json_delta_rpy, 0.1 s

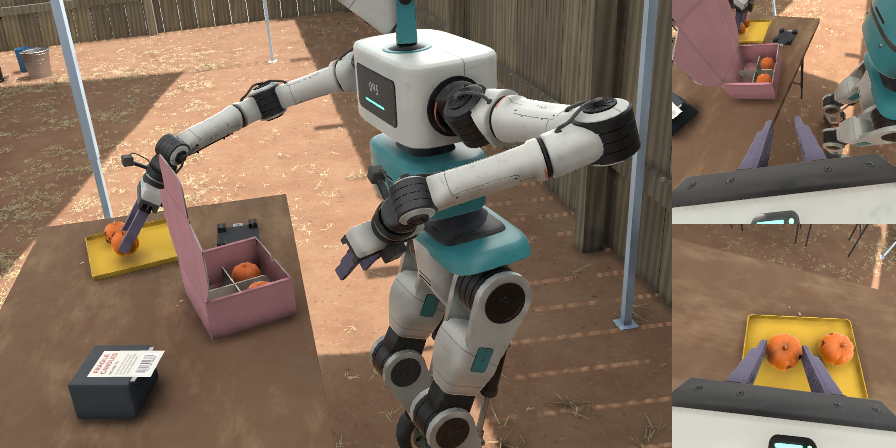R 697 -333 849, 59 -5 -81, -10 -100 0, 63. L 324 286 974, 18 -67 -72, -97 -26 0, 39. Base. Camera 706 1440 1633, -27 -86 -42, -94 34 -9

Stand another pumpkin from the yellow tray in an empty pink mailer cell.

{"right": {"position": {"x": -2.9, "y": 1.6, "z": 20.9}, "grip": 0.44}}
